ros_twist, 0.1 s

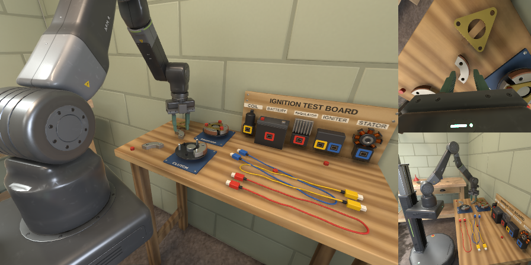R 503 165 39, 0 0 -100, 89 -45 0, 42. Camera 39 -382 354, 66 62 -43, 69 -72 1

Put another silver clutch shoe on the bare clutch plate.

twist: {linear: {x: -0.001, y: -0.002, z: -0.049}, angular: {x: 0.00, y: 0.00, z: 0.00}}
gripper: {position: 0.042}
